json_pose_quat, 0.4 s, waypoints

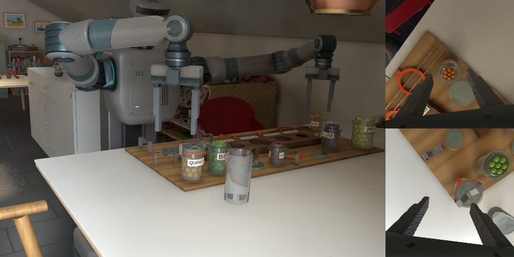R 689 -192 905, 0 0 -100, 70 71 0, 87. L 457 601 860, 0 0 -100, 65 76 0, 71. Base. Camera 1633 -708 1171, -83 50 -24, 51 86 3
{"right": {"position": [0.689, -0.192, 0.905], "rotation": [0.001, -0.378, -0.926, 0.000], "gripper": 0.087}, "left": {"position": [0.457, 0.601, 0.860], "rotation": [0.000, 0.346, 0.938, 0.000], "gripper": 0.071}, "base": [0.000, 0.000, 0.000]}

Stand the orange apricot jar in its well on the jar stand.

{"right": {"position": [0.689, -0.192, 0.906]}, "left": {"position": [0.458, 0.599, 0.813]}}
